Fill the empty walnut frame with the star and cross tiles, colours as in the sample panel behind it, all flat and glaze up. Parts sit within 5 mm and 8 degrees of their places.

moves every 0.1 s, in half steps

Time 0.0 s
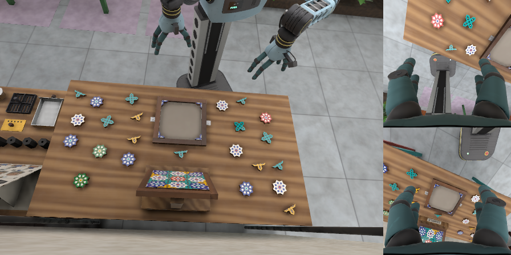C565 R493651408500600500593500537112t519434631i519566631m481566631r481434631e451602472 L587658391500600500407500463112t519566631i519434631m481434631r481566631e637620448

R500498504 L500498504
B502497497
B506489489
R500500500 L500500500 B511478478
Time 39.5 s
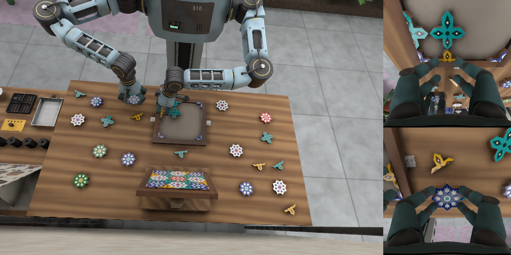C565 R452706379500600500400500502039t519472630i519528631m481528631r481473631e388639418 L485707370475597501496500400027t519521631i519479631m481479631r481521631e574651381

R534496502 L598484499499522494500m500499500
R566498500e534500444 L631482497499530492500
R598500499e559502417 L651484497499536490500e615472533
R631504497e586508395 L663486497499538490500
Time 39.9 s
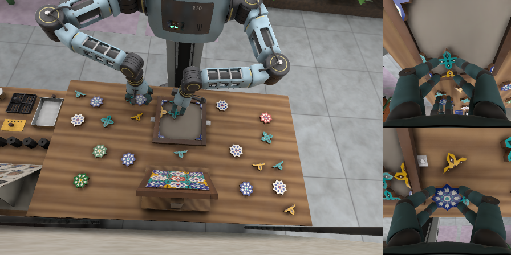C565 R462706379500600500400500502039t519472630i519528631m481528631r481473631e393640410 L504704370479598503480499402027t519521631i519478631m481478631r481521631e591648385

R645508497e606514393 L665490497499540488500
R635512500e606516409 L665492499499540488500
R609514501 L665494499499540488500
R571514504 L665494499497540488500
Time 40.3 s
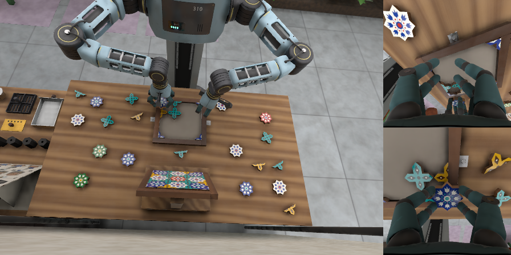C565 R485708378499600500400499502039t519472630i519528631m481528631r481473631e411642393 L533703369485599506457499410027t519521631i519478631m481478631r481521631e611644396

R541514503 L663494499495540489500
R518512502 L663494499495540489500
R506510501 L663494499495540489500
R500506500 L663494499495540489500
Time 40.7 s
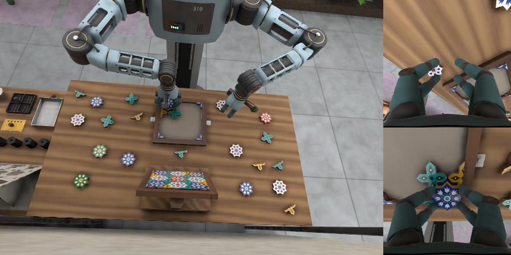C565 R491710379500600500400500502039t519472630i519528631m481528631r481473631e416644390 L562702368492600505437499422027t519521631i519478631m481478631r481521631e626641413

L661496499495538491500
L653496498493536491500
L639498500493532493500
L613500499493528493500
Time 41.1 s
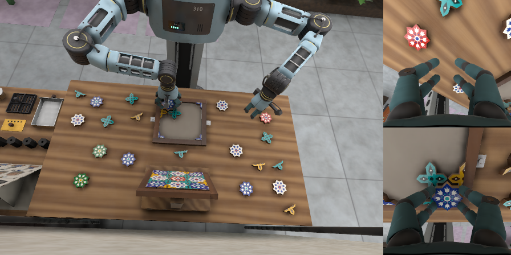C565 R491711378500600500400500502039t519472630i519528631m481528631r481473631e416644391 L589701368497600502422499438027t519521631i519478631m481478631r481521631e633639430

L585502500495522495500
L555506502497514494500
L532508500
L514510502500504498500
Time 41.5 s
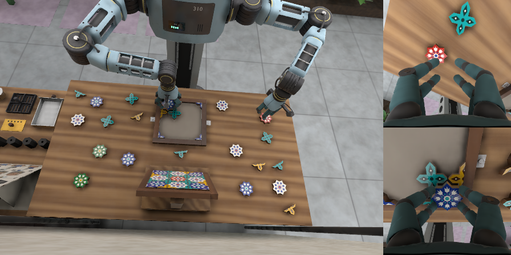C565 R491711378500600500400500502039t519472630i519528631m481528631r481473631e416644391 L601703368500600500416500446027t519521631i519478631m481478631r481521631e634638436

L504508502
L500506502
hold
hold
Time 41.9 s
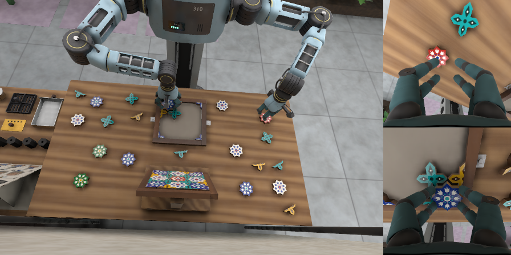C565 R491711378500600500400500502039t519472630i519528631m481528631r481473631e416644391 L602704368500600500415500447027t519521631i519478631m481478631r481521631e634638436

L498500502
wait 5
R496500502 L496498502
R494500503 L494498503
hold
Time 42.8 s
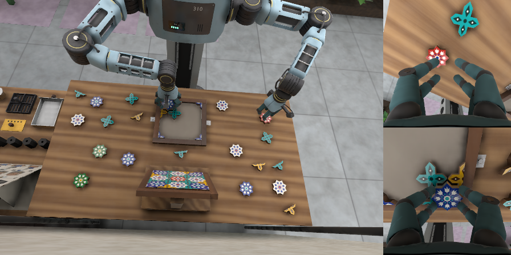C565 R490711378500600500400500502039t519472630i519528631m481528631r481473631e416644391 L602704368500600500415500447027t519521631i519478631m481478631r481521631e634638436

hold
hold
hold
R498500500500502500500
R498504500
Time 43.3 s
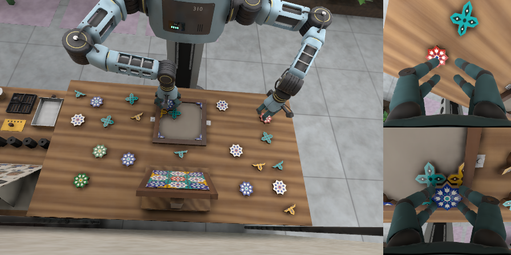C565 R490711378500600500400500503039t519472630i519528631m481528631r481473631e415644391 L601704368500600500415500447027t519521631i519478631m481478631r481521631e634638436

R498506500
R498508502
R498508502
R498508502
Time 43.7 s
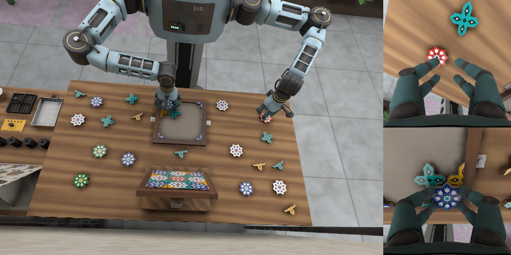C565 R490713378500600500400500503039t519472630i519528631m481528631r481473631e416645391 L601704368500600500415500447027t519521631i519478631m481478631r481521631e634638436

R498506502
R498504502
R498502502
R498502502t500507499i500488497m500487497r500513497
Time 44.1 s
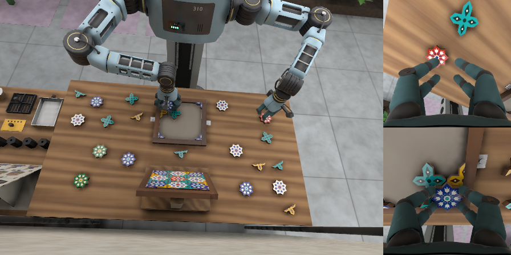C565 R490713378500600500400500503039t519472630i519528631m481528631r481473631e416645391 L601704368500600500415500447027t519521631i519478631m481478631r481521631e634638436

R498500502t500502500i500496499m500496499r500504499
R498498502t500499500i500501500m500501500r500499500
R498494502t500497500i500503500m500503500r500497500
R498492502t500496500i500504500m500504500r500496500
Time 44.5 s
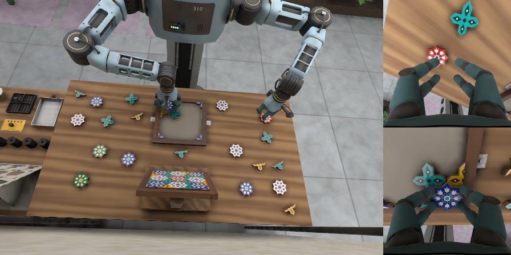C565 R490713378500600500400500503044t519470631i519530631m481530631r481470631e416645391 L601704368500600500415500447027t519521631i519478631m481478631r481521631e634638436

R498482502
R498470502500502500500t500504500i500495500m500495500r500505500
R494458499500510500500t500510500i500492500m500490500r500505500
R485452496500522500500t500501500i500498500m500498500r500502500
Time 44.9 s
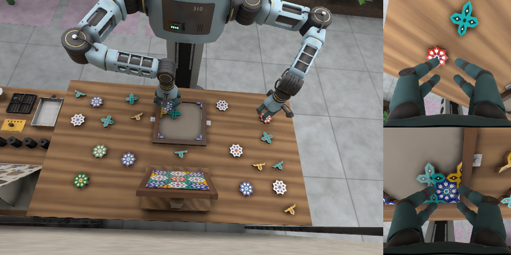C565 R490708378500600500400500506036t519474631i519526631m481526631r481472631e415643391 L601704368500600500415500447027t519521631i519478631m481478631r481521631e634638436

R475452491500544500500t500504500i500492499m500493499r500508499
R464458486500568500500t500504500i500495500m500496500r500505500
R451472479500590500500t500504500i500496500
R445488476500604500500t500501500m500499500
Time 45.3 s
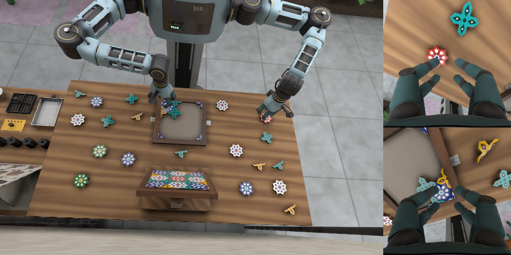C565 R483701375500600500412500547028t519477631i519522631m481522631r481477631e410640394 L601704368500600500415500447027t519521631i519478631m481478631r481521631e634638436

R441498475500612500500t500505499i500492498m500492498r500509498
R441500475500614500500t500502500i500497500m500497500r500503500e465496528
R441498475500614500500t500506499i500492498m500492498r500508498
R441498475500614500500t500499501i500503501m500504501r500497501
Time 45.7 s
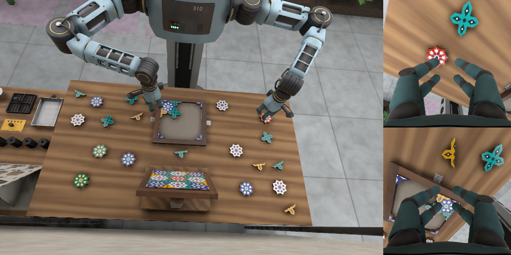C565 R473701370501600500462500593019t519481630i519517630m481516630r481483630e403640399 L601704368500600500415500447027t519521631i519478631m481478631r481521631e634638436

R439500475500614502500t500498501i500504501m500504501
R441500475500614502500
R445502476500606502500
R449502480500596500500
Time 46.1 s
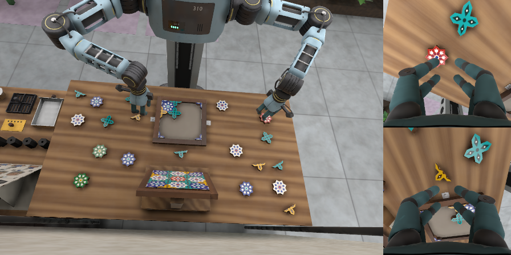C565 R463701366500600500528500596026t519479631i519521631m481521631r481479631e398641404 L601704368500600500415500447027t519521631i519478631m481478631r481521631e634638436

R458504485500578500500
R468504488500560500500
R481506492500540500500e496496504
R488508497500524500500
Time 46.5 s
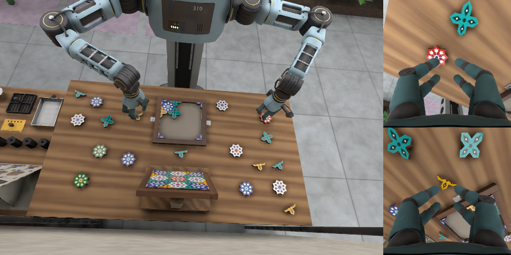C565 R458702363500600500559499580026t519479631i519521631m481521631r481479631e395641407 L601704368500600500415500447027t519521631i519478631m481478631r481521631e634638436

R494508499
R496508500
R498506502
hold
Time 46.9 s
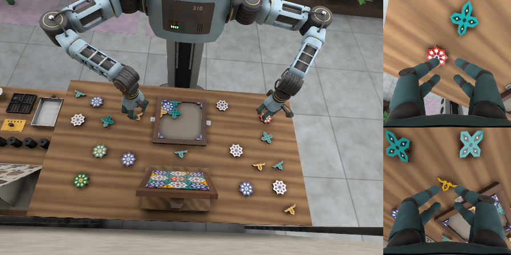C565 R457704363500600500562499579026t519479631i519521631m481521631r481479631e395641407 L601704368500600500415500447027t519521631i519478631m481478631r481521631e634638436

R500502502
hold
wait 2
B500501499
B503507492
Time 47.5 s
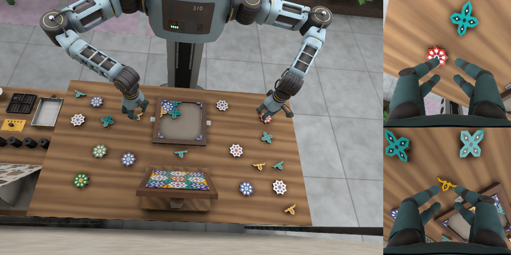C565 R457704363500600500562500579026t519479631i519521631m481521631r481479631e395641407 L601704368500600500415500447027t519521631i519478631m481478631r481521631e634638436

B509517477
B517529461
L505504495 B523540448
B527548438
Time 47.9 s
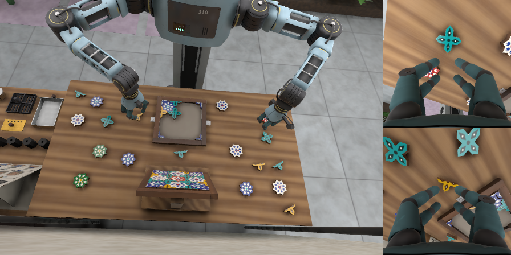C565 R457704362501600500570499572026t519479631i519521631m481521631r481479631e401641412 L601704352500600500410500457027t519521631i519478631m481478631r481521631e641638416

B530552431
B531553430
B530551432
B527546439
